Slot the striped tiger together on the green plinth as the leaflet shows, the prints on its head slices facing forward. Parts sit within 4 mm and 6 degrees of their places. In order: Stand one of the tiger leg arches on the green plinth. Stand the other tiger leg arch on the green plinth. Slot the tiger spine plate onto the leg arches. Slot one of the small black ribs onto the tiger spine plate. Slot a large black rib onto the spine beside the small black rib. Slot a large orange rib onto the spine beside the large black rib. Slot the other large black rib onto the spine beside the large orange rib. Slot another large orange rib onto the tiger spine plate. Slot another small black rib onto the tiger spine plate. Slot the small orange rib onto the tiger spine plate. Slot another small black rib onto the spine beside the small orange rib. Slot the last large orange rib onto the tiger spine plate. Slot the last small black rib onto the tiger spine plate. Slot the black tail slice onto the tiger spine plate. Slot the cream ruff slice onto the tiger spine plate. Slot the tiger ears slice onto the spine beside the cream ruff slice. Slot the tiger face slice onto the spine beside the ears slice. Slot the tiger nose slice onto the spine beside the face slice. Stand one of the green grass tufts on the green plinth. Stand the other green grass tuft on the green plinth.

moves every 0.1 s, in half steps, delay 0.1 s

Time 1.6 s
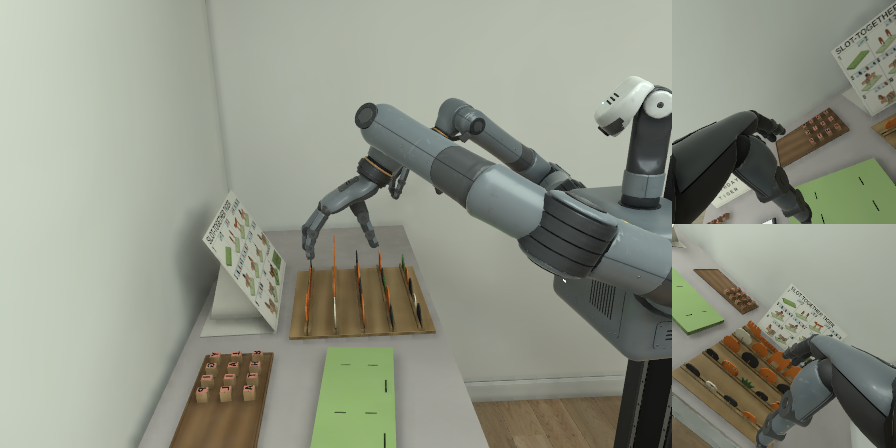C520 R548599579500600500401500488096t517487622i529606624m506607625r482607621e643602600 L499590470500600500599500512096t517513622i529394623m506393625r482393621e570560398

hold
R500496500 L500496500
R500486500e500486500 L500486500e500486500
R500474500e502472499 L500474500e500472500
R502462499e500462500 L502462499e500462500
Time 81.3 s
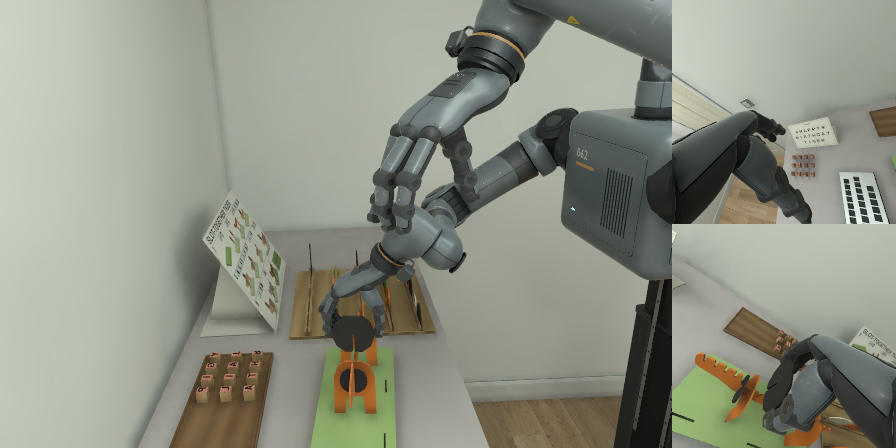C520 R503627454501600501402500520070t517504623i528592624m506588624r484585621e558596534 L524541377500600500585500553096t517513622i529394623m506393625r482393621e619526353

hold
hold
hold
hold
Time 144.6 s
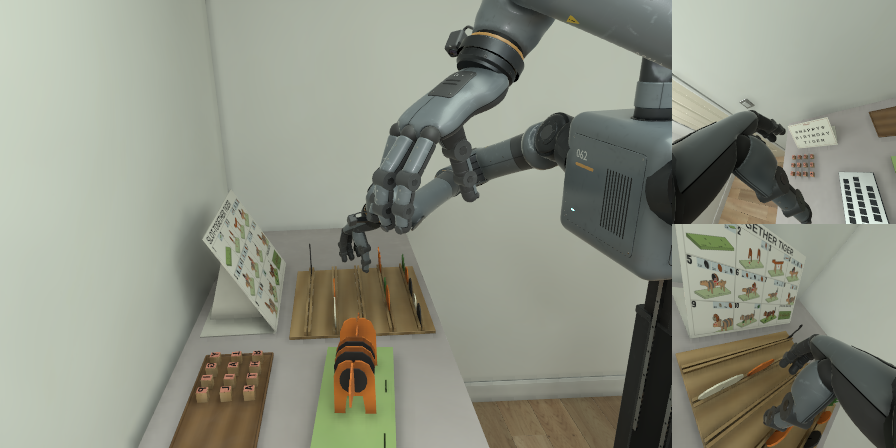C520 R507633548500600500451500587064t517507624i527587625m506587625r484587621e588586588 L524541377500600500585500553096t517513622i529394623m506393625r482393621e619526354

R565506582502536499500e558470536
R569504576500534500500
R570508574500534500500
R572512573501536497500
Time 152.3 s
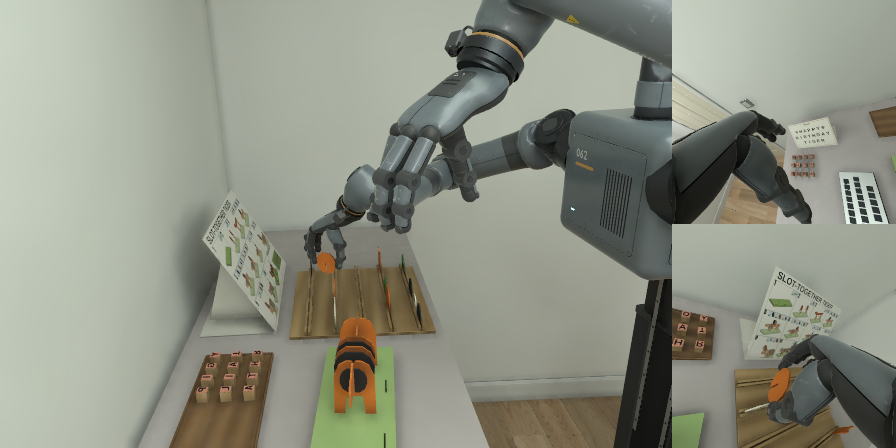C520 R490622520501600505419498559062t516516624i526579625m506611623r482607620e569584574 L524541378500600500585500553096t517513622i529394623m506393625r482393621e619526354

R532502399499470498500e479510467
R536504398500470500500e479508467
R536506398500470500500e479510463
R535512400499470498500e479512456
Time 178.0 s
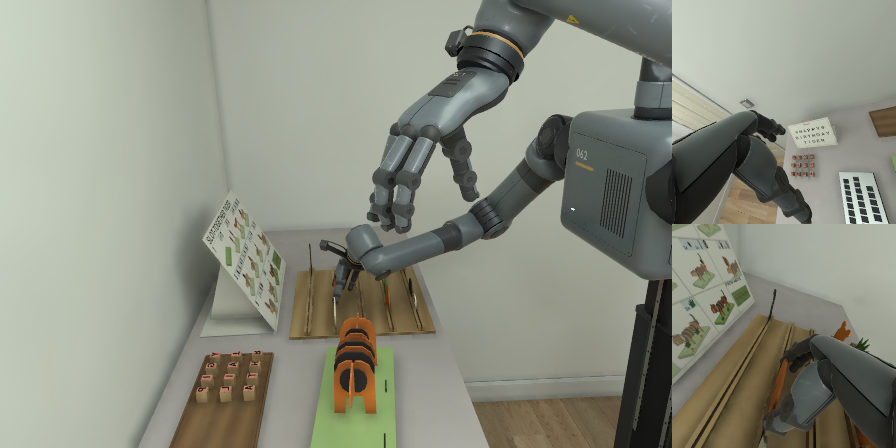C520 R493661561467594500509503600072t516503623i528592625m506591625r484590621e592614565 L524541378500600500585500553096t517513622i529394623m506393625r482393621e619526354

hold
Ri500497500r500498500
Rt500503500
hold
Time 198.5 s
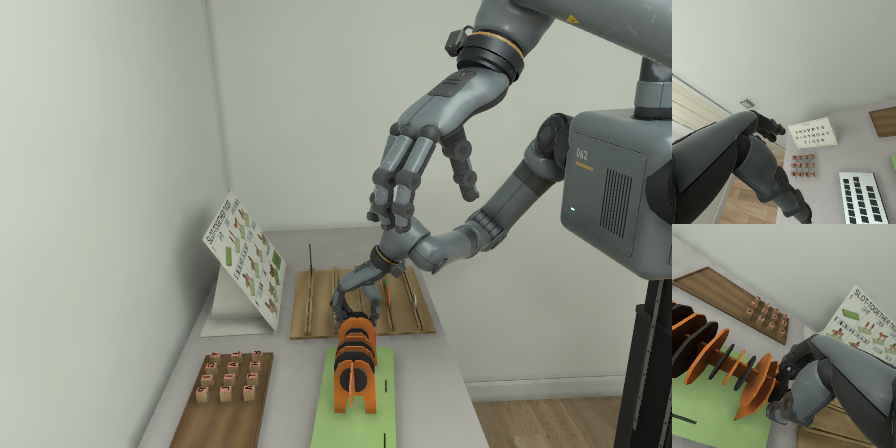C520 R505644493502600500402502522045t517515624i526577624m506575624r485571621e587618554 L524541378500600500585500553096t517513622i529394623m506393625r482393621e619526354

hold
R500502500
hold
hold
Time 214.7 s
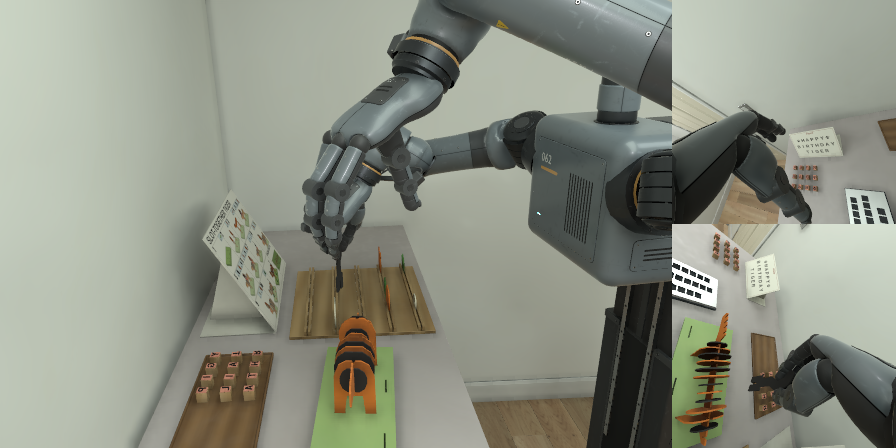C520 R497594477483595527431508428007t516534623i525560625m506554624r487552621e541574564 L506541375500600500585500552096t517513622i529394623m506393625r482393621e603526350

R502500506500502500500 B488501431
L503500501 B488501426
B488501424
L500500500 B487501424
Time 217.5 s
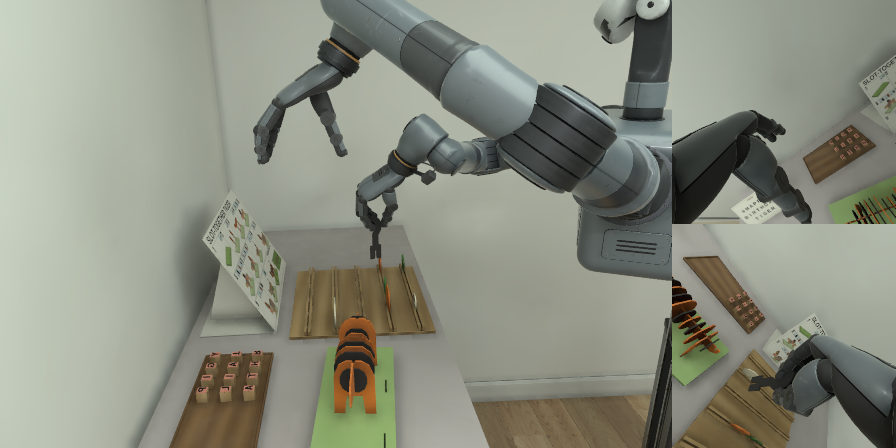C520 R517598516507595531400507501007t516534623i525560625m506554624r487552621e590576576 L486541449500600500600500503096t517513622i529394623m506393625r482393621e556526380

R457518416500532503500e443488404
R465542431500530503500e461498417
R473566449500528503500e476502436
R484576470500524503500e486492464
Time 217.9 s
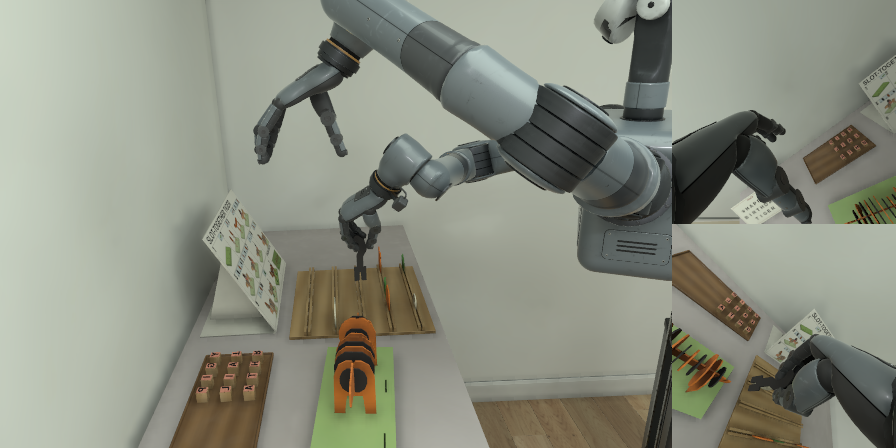C520 R509605499513595530403506525007t516534623i525560625m506554624r487552621e578574555 L486541449500600500600500503096t517513622i529394623m506393625r482393621e556526380

R494572489497518503500e490488484
R499552499499510501500e497490497
R501532501e499492501
hold
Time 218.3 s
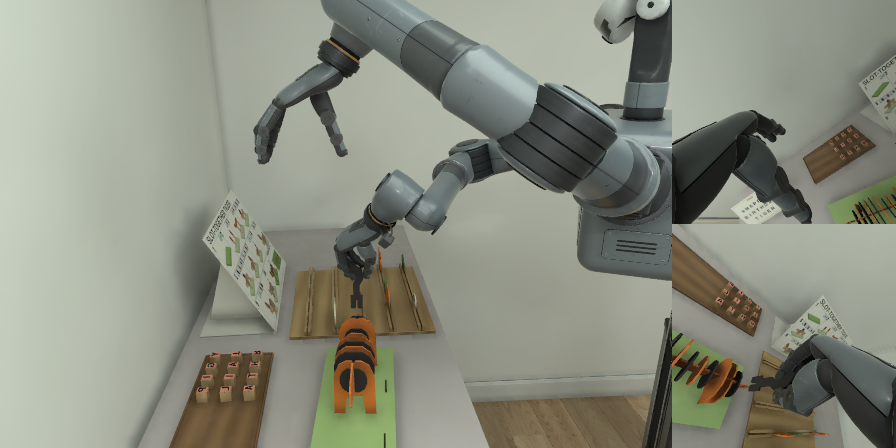C520 R507618496515595528407504536007t516534623i525560625m506554624r487552621e575573550 L486541449500600500600500503096t517513622i529394623m506393625r482393621e556526380

R500504500
hold
hold
hold
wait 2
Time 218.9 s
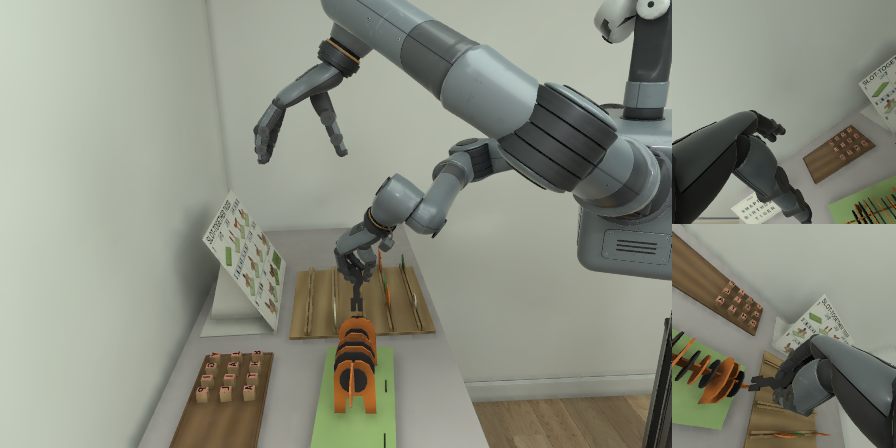C520 R507619496515595528407504535007t516534623i525560625m506554624r487552621e575572550 L486541449500600500600500503096t517513622i529394623m506393625r482393621e556526380

R503498500
hold
hold
R500500500
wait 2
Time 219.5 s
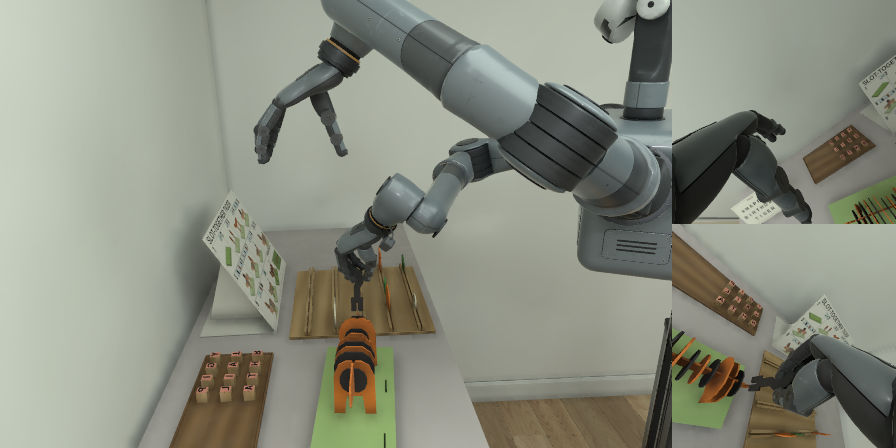C520 R507619496515595528407504535007t516534623i525560625m506554624r487552621e575572550 L486541449500600500600500503096t517513622i529394623m506393625r482393621e556526380

R500504500499502499500e497496497
R500510500497506497500e497492497
R500514500e499488501
R500516500e500492503
R500518500e500498500
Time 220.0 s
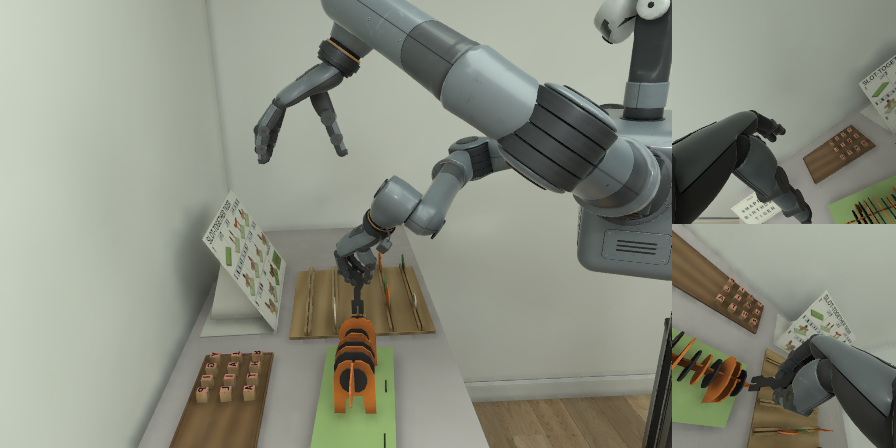C520 R507621496517595527408506538007t516534623i525560625m506554624r487552621e575571550 L486541449500600500600500503096t517513622i529394623m506393625r482393621e556526380

R500520500
R500518500
R501518501
R501518501
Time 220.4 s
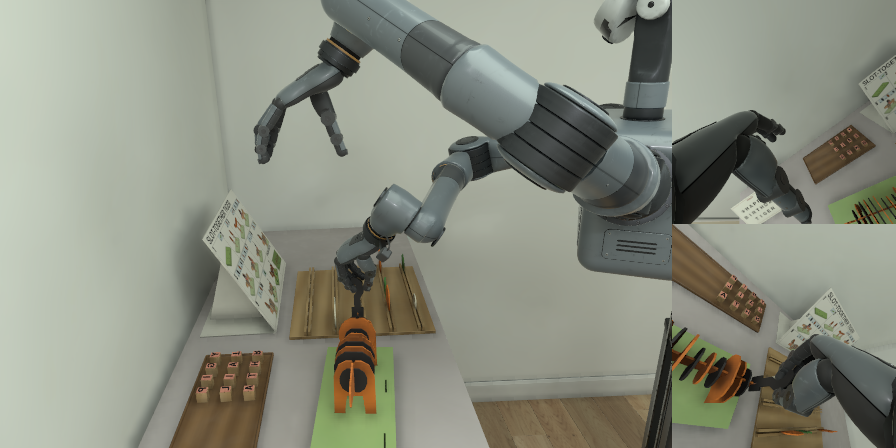C520 R507625496517595527408506538007t516534623i525560625m506554624r487552621e575571549 L486541449500600500600500503096t517513622i529394623m506393625r482393621e556526380

R500520500
R500520500
R500518500
R500512500
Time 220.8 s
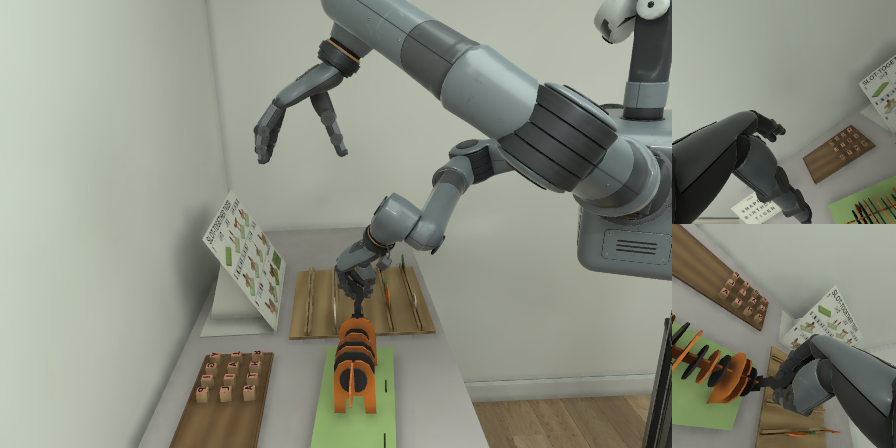C520 R507629496517595527408506538007t516534623i525560625m506554624r487552621e575573549 L486541449500600500600500503096t517513622i529394623m506393625r482393621e556526380

hold
hold
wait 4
Rt501501500i500499500
Rt501500500i500499500
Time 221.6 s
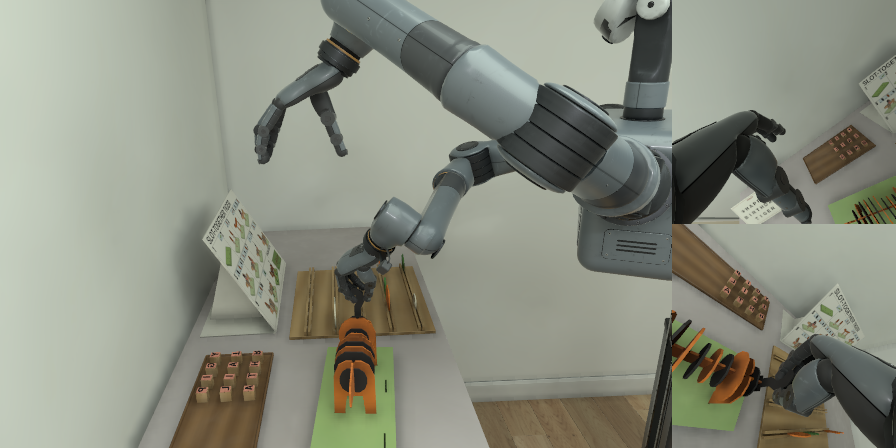C520 R507631496517595527408506538007t516534623i525560625m506554624r487552621e576574549 L486541449500600500600500503096t517513622i529394623m506393625r482393621e556526380

Rt500499500i500501500m500501500r500501500
Rt500498500i500502500m500502500r500502500
Rt500498500i500503500m500503500r500503500
Rt500497500i500503500m500504500r500504500
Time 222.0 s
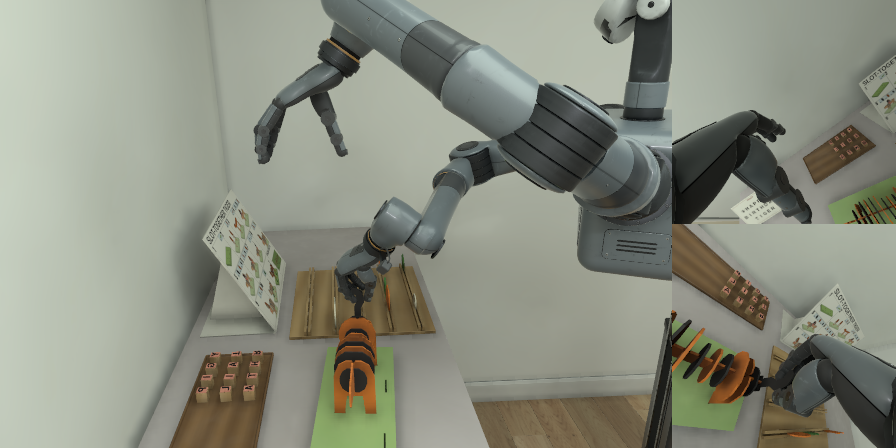C520 R507631496517595527408506538009t517532623i525562625m506555624r487553621e576574549 L486541449500600500600500503096t517513622i529394623m506393625r482393621e556526380

Rt500492500i501508500m500512501r499514500
Rt500487500i501513500m500513500r498519500
Rt500483500i502516500m500516500r498520500
Rt500482500i502517500m500518500r498519500
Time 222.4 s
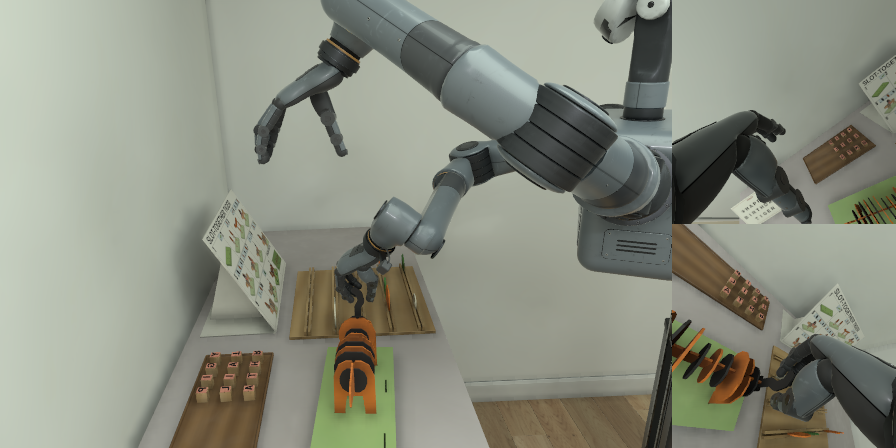C520 R507631496517595527408506538027t517525623i526570625m506566624r486566621e576574549 L486541449500600500600500503096t517513622i529394623m506393625r482393621e556526380

Rt500482500i502517500m500521501r499514500
Rt500482500i502516500m500520501r498517500
Rt500486500i501512500m500516500r499515499
Rt500492500r499511499
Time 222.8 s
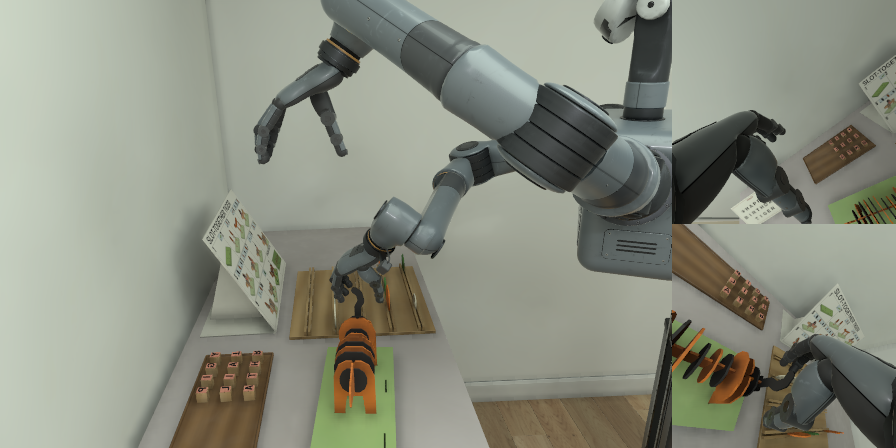C520 R507631496517595527408506538073t517502624i528592625m506590625r484588622e576574549 L486541449500600500600500503096t517513622i529394623m506393625r482393621e556526380

hold
Rr500502500
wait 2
R500494500
R500482500
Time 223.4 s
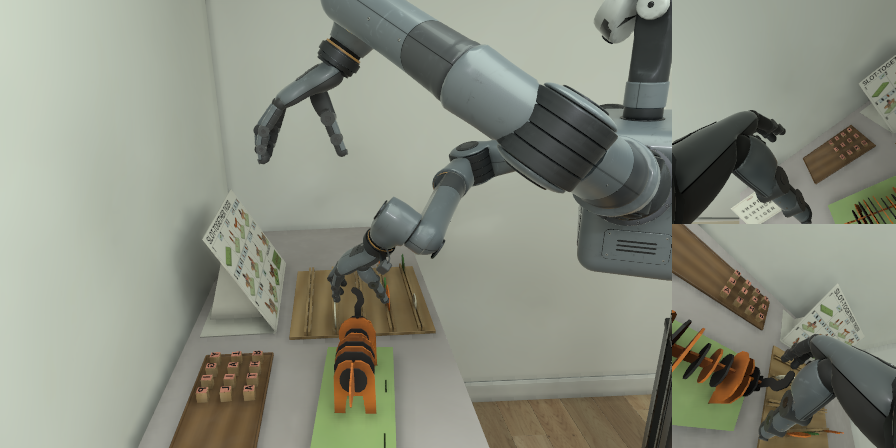C520 R507631496517595527408506538089t516494624i528599625m506599625r483599621e576574549 L486541449500600500600500503096t517513622i529394623m506393625r482393621e556526380

R501456501499498501500
R503430503497496500500
R506410511494490498500e501458533
R508400521491480498500
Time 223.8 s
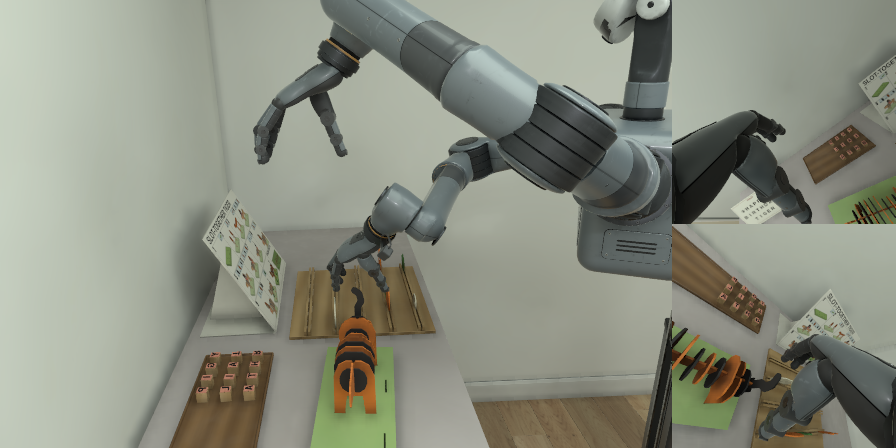C520 R507622496516595526407506536089t516494624i528599625m506599625r483599621e575571551 L486541449500600500600500503096t517513622i529394623m506393625r482393621e556526380

R512406537489474498500
R521420558489472498500
R526442579489472498500
R530468593487472497500
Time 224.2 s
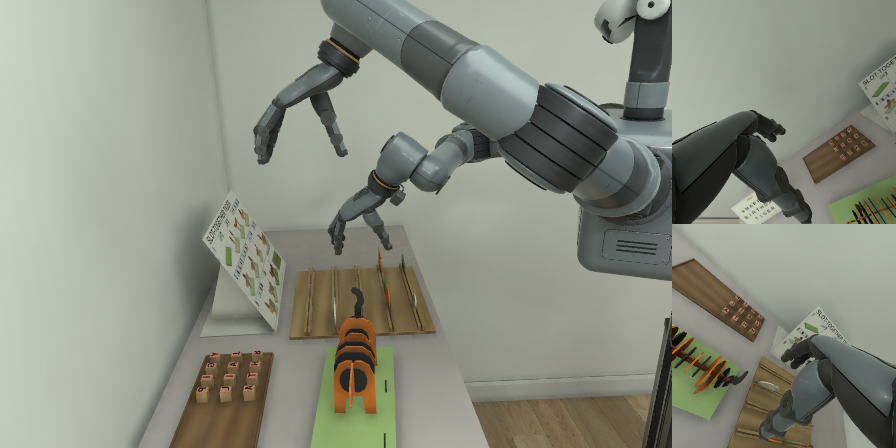C520 R510602504513597521402509519089t516494624i528599625m506599625r483599621e580563565 L486541449500600500600500503096t517513622i529394623m506393625r482393621e556526380

R533490599488472495500e580506594
R533500601490472496500e586502587
R533504601489472498500
R533506601487472497500
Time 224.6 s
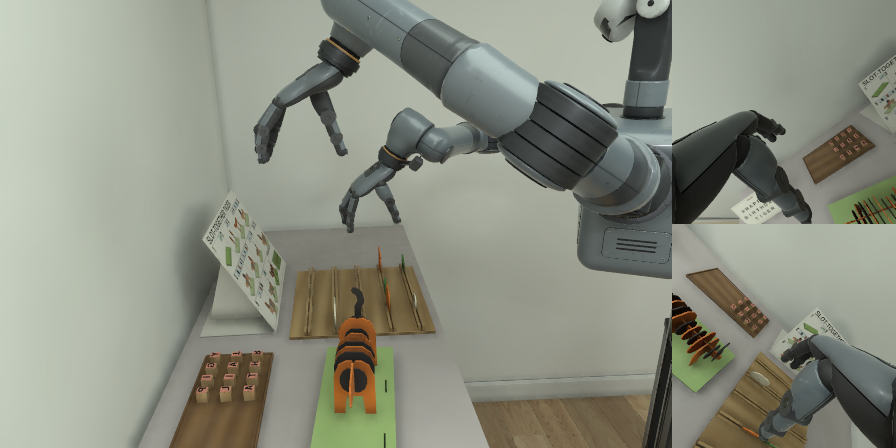C520 R516598525511598515401512496089t516494624i528599625m506599625r483599621e596564585 L486541449500600500600500503096t517513622i529394623m506393625r482393621e556526380

R533506601487472497500
R533506601487472497500
R533504601489472498500
R532504603489472498500
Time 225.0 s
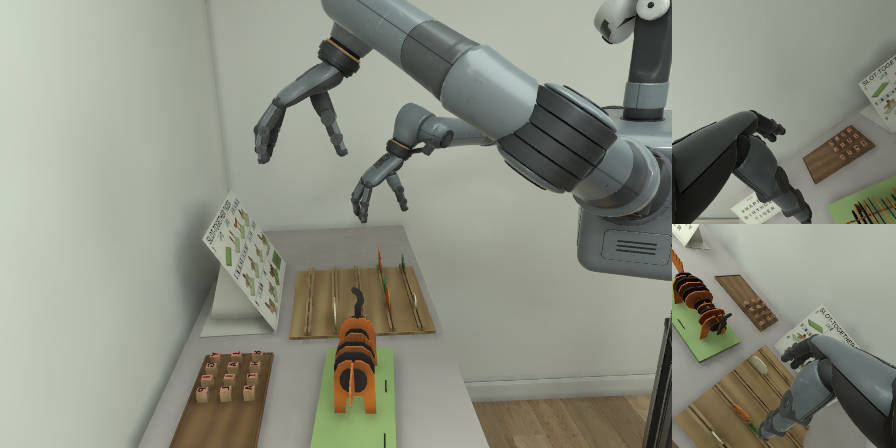C520 R523600546511599508404512474089t516494624i528599625m506599625r483599621e617564598 L486541449500600500600500503096t517513622i529394623m506393625r482393621e556526380

R532504600490472496500
R532504603488472495500
R530504596490476496500e539486508
R527502585491482498500e530486505
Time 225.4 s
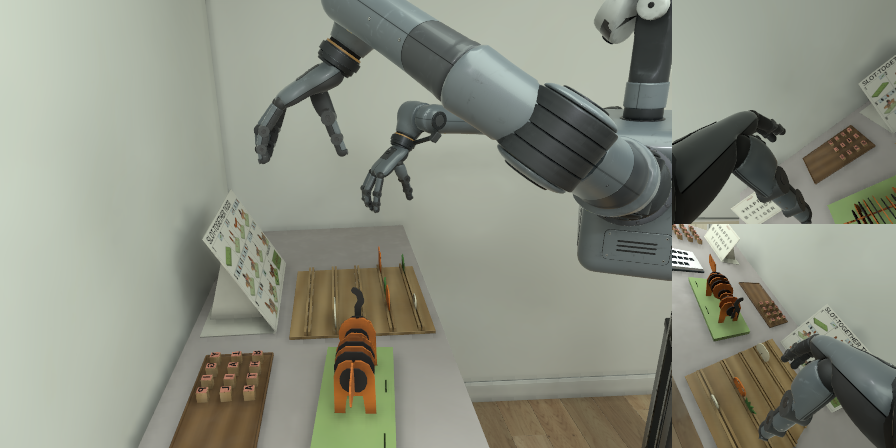C520 R530601569512599501412511453089t516494624i528599625m506599625r483599621e631562602 L486541449500600500600500503096t517513622i529394623m506393625r482393621e556526380

R521500567496488499500
R515500543499494499500
R506500521
R502500507
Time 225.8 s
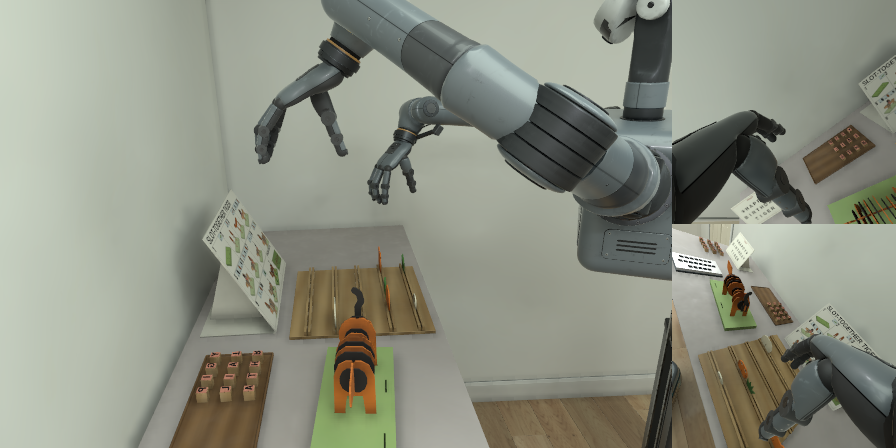C520 R535601583512599498417509444089t516494624i528599625m506599625r483599621e636560603 L486541449500600500600500503096t517513622i529394623m506393625r482393621e556526380

hold
hold
hold
B500500503
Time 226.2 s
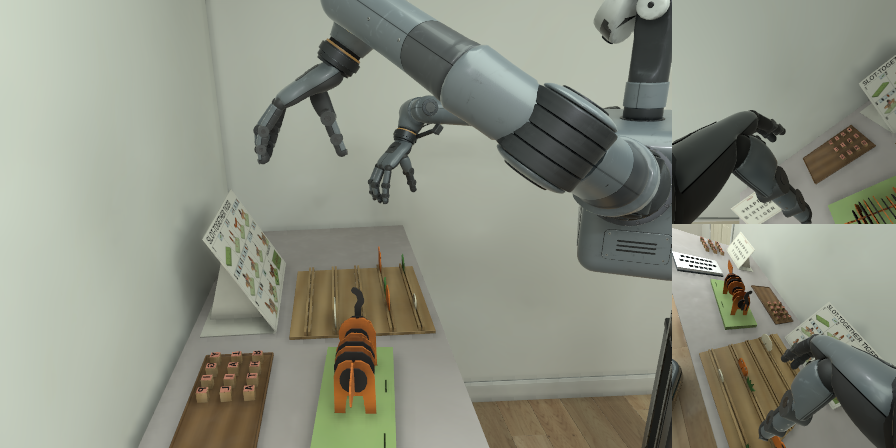C520 R535601584513599498417510444089t516494624i528599625m506599625r483599621e637560603 L486541449500600500600500503096t517513622i529394623m506393625r482393621e556526380

B499500513
B498500527
R498500496 L500500494 B497500542
L501500490 B496500554
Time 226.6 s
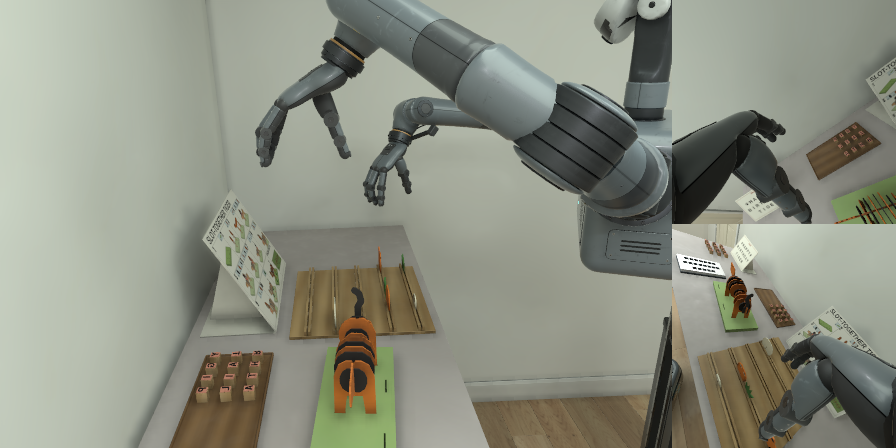C520 R530601579513599498420509440089t516494624i528599625m506599625r483599621e632560603 L488541442500600500600500508096t517513622i529394623m506393625r482393621e560526377

R499498493 B495500564
B495500569
B495500573
B495500576
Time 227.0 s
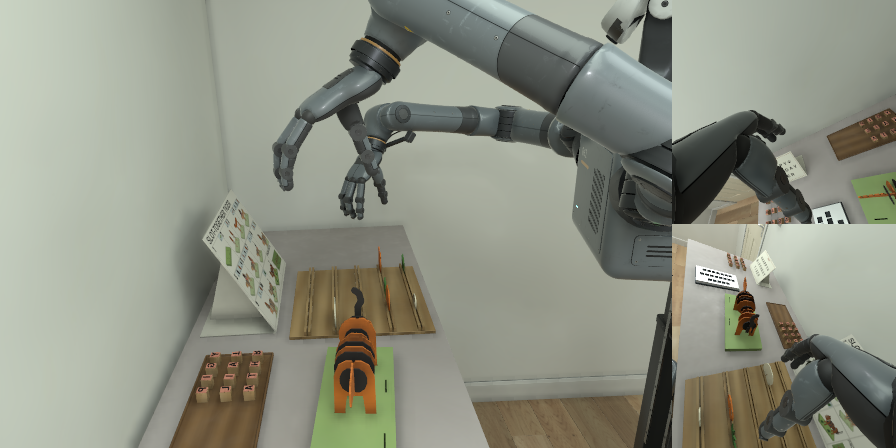C520 R514601554513599501433510426089t516494624i528599625m506599625r483599621e611560598 L499541411500600500596500527096t517513622i529394623m506393625r482393621e580526363

R500500500 B495500574
L502500499 B495500570
B495500563
B496500554
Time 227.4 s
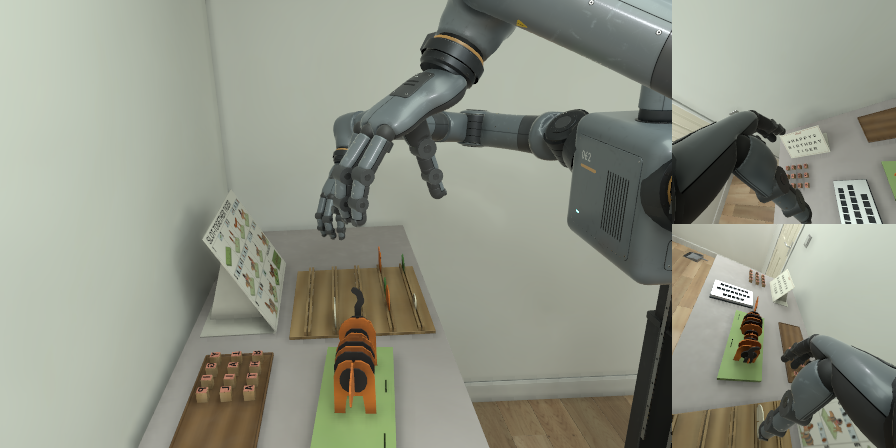C520 R501601523512599504451510413089t516494624i528599625m506599625r483599621e585560587 L518541380500600500588500547096t517513622i529394623m506393625r482393621e608526351

R501500504 B497500542
L497498505 B498500529
B498500515
R500500506 L495500505
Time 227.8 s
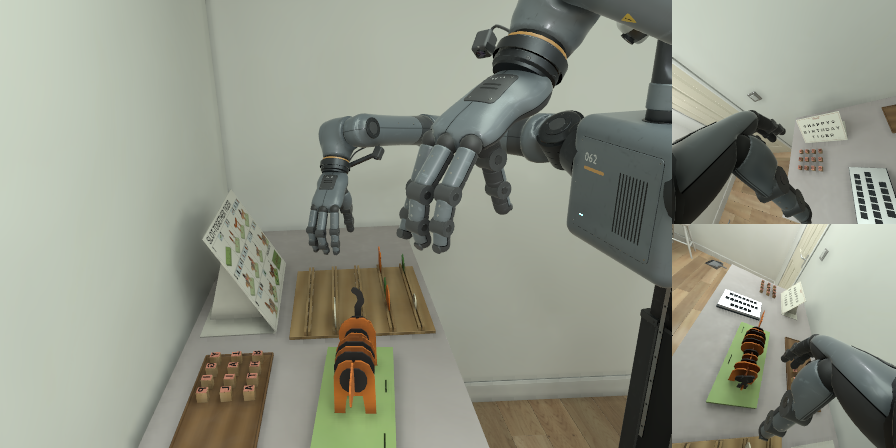C520 R497601506512599506461510408089t516494624i528599625m506599625r483599621e572560578 L531541366500600500582500557096t517513622i529394623m506393625r482393621e626526347

hold
hold
hold
hold
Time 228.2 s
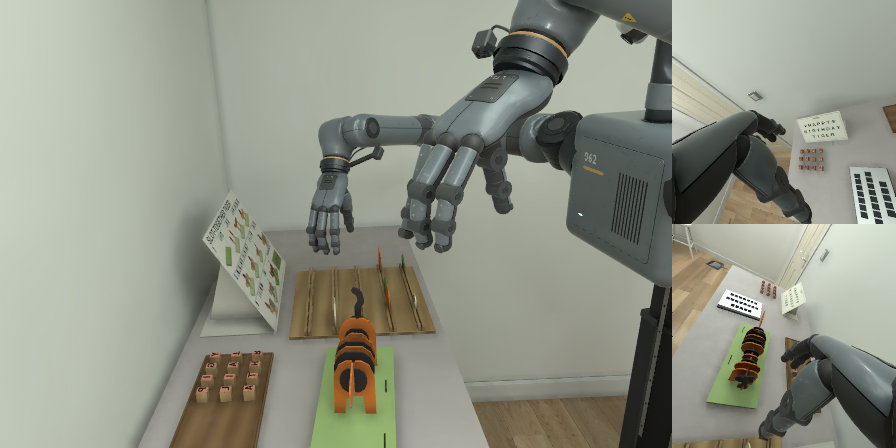C520 R498601507512599505461510408089t516494624i528599625m506599625r483599621e572560578 L530541366500600500582500557096t517513622i529394623m506393625r482393621e627526347

hold
R498510509
R496524522500498500500
R489532549498492499500
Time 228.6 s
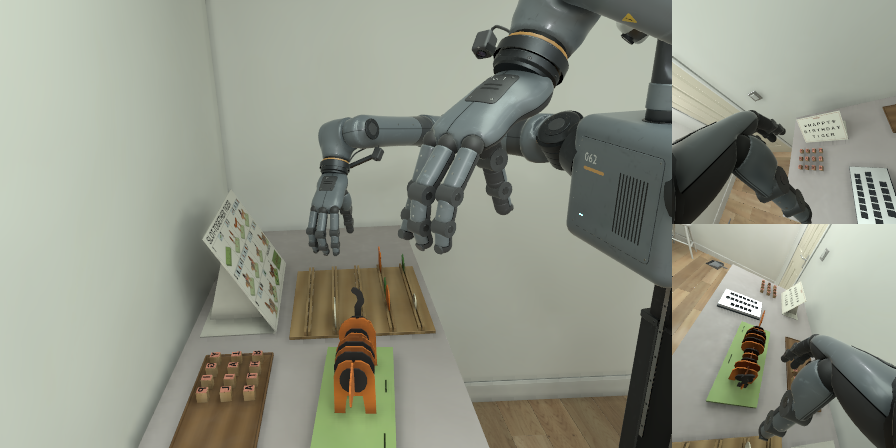C520 R497602508512599505461510408089t516494624i528599625m506599625r483599621e572560578 L530541366500600500582500557096t517513622i529394623m506393625r482393621e627526347

R481534574495488495500
R477536589495486495500
R476538594496484495500
R479556581496484495500
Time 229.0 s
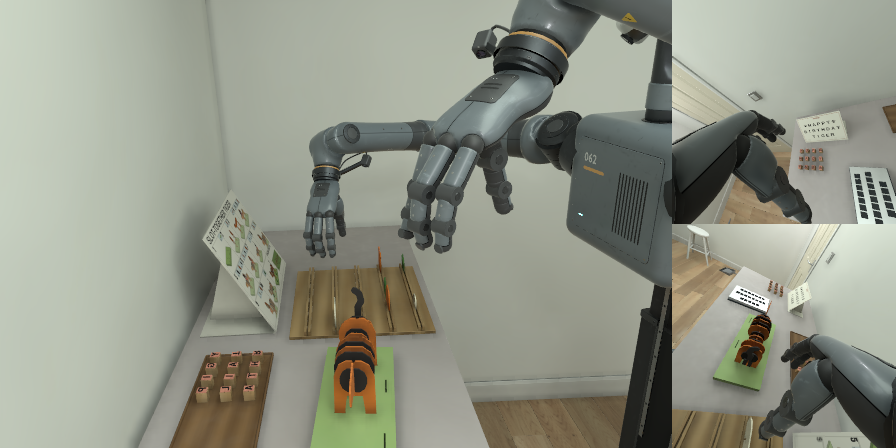C520 R493610524514599503470507405089t516494624i528599625m506599625r483599621e573563579 L530541366500600500582500557096t517513622i529394623m506393625r482393621e627526347

R483576559495484495500
R489594536495482495500
R493604521496482495500e472540464
R497608511496484495500
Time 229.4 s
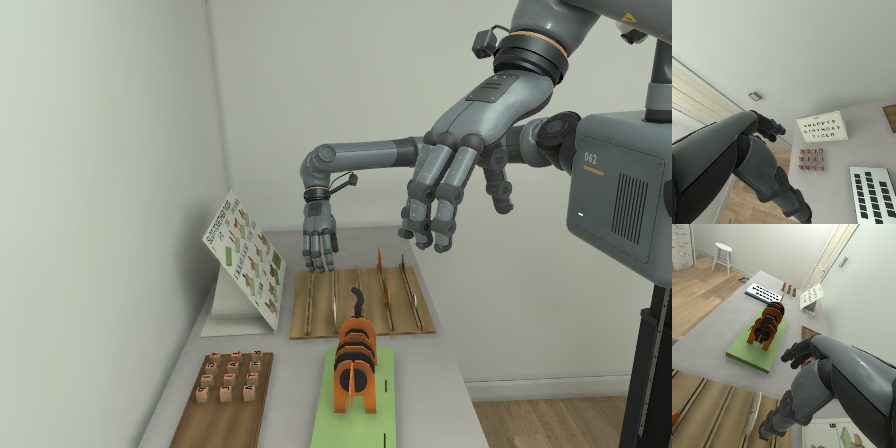C520 R490628535518598501483504401089t516494624i528599625m506599625r483599621e570570574 L530541366500600500582500557096t517513622i529394623m506393625r482393621e627526347

R497598505496486495500
R499576502
R498548501500496500500
R501524502
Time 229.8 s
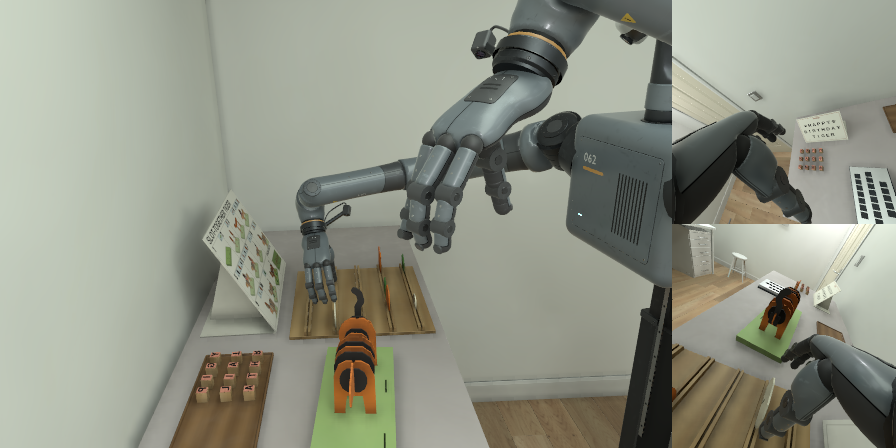C520 R490647536522598500492502400089t516494624i528599625m506599625r483599621e564579565 L530541366500600500582500557096t517513622i529394623m506393625r482393621e627526347

R502506499
hold
hold
hold
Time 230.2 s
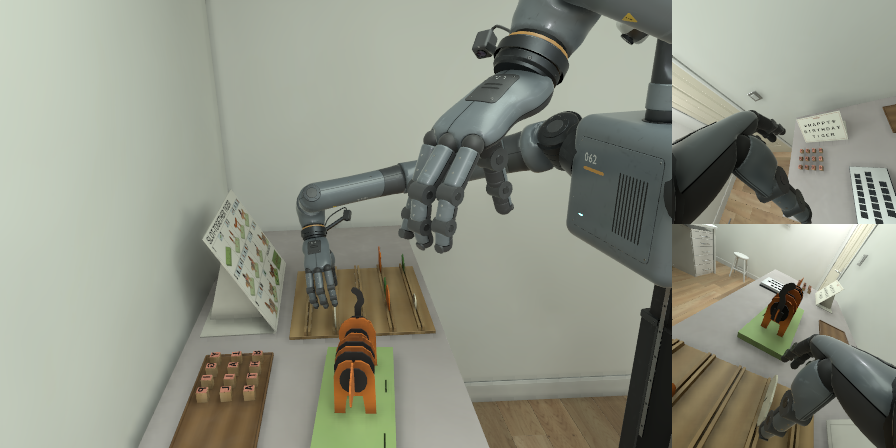C520 R490649536521598500492502400089t516494624i528599625m506599625r483599621e563580564 L530541366500600500582500557096t517513622i529394623m506393625r482393621e627526347

Re504508499
Re505522495
R500500500e506528490
Re507530488
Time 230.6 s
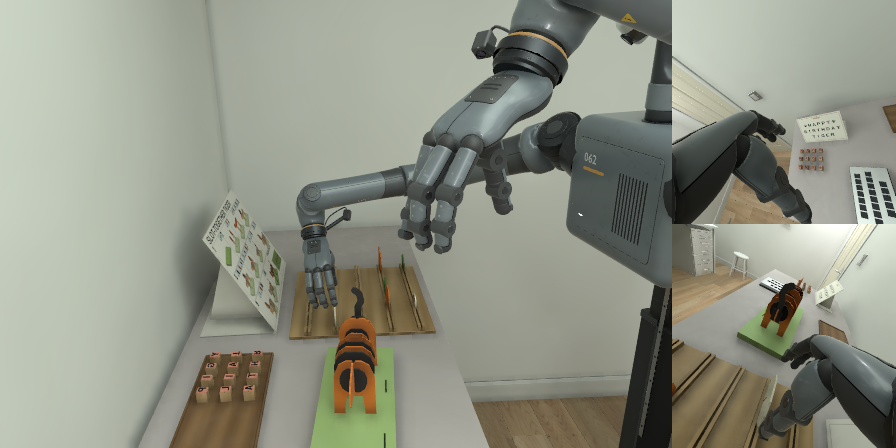C520 R490649536521598500492502400089t516494624i528599625m506599625r483599621e564582563 L530541366500600500582500557096t517513622i529394623m506393625r482393621e627527347

Re506528486
hold
hold
hold
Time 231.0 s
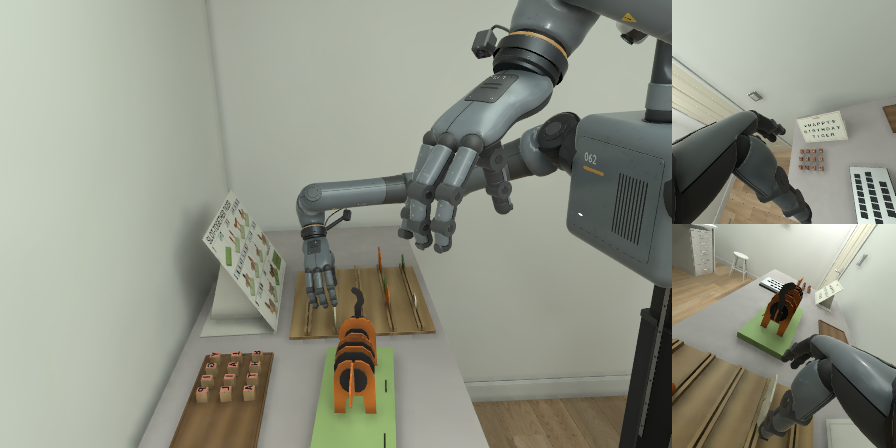C520 R490649536521598500492502400089t516494624i528599625m506599625r483599621e565588561 L530541366500600500582500557096t517513622i529394623m506393625r482393621e627526347

R500518500
R500536500502500499500
R500548500
R500550500
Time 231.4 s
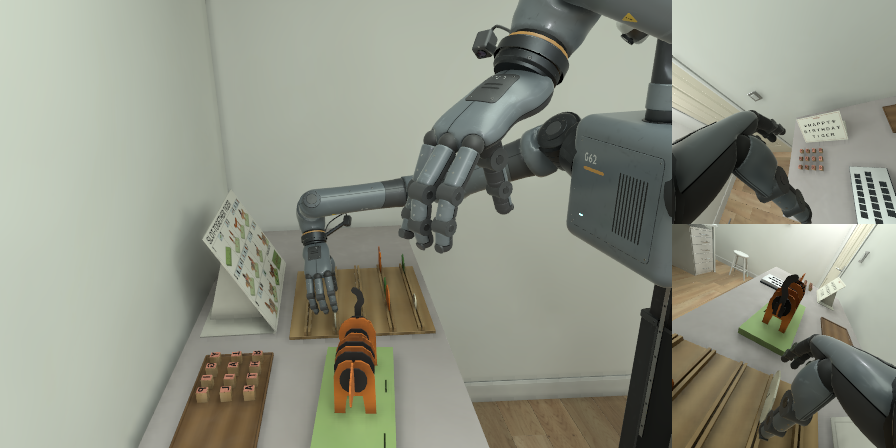C520 R490654536522598501492503400089t516494624i528599625m506599625r483599621e564588559 L530541366500600500582500557096t517513622i529394623m506393625r482393621e627526347

R500544500
R500530500501500502500
hold
hold
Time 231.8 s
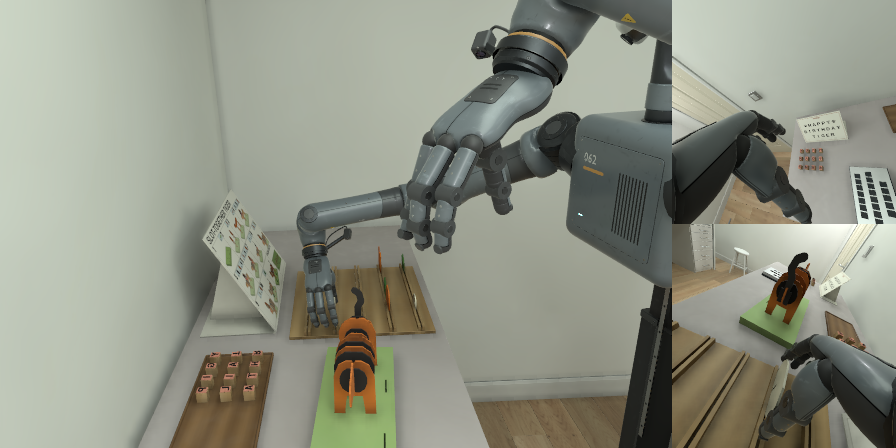C520 R490662536521598501492503400089t516494624i528599625m506599625r483599621e562590555 L530541366500600500582500557096t517513622i529394623m506393625r482393621e627526347

R500500500
hold
R500500500
hold
hold
